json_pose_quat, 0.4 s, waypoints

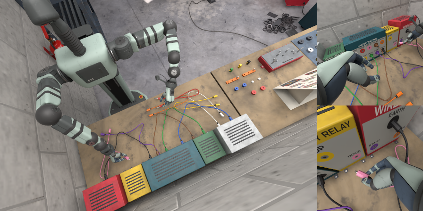R 589 -61 108, 22 70 -68, 46 -69 -56, 3, tips 13 29 104, 13 51 105, 5 37 53, -8 36 47. L 415 292 251, -5 -59 -81, -100 8 0, 12, tips 12 -22 104, 13 -57 105, 6 -36 62, -8 -34 55. Base. Camera 732 197 1092, -35 8 -93, 41 91 -8
{"right": {"position": [0.589, -0.061, 0.108], "rotation": [0.352, -0.898, -0.179, -0.193], "gripper": 0.003, "thumb": [0.013, 0.029, 0.104], "index": [0.013, 0.051, 0.105], "middle": [0.005, 0.037, 0.053], "ring": [-0.008, 0.036, 0.047]}, "left": {"position": [0.415, 0.292, 0.251], "rotation": [0.227, 0.643, -0.700, 0.211], "gripper": 0.012, "thumb": [0.012, -0.022, 0.104], "index": [0.013, -0.057, 0.105], "middle": [0.006, -0.036, 0.062], "ring": [-0.008, -0.034, 0.055]}, "base": [0.000, 0.000, 0.000]}

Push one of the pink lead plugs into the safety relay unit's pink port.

{"right": {"position": [0.617, -0.059, 0.077], "rotation": [0.357, -0.895, 0.066, -0.261], "gripper": 0.000, "thumb": [0.016, 0.053, 0.092], "index": [0.018, 0.026, 0.093]}, "left": {"position": [0.415, 0.292, 0.252], "middle": [0.006, -0.037, 0.062]}}
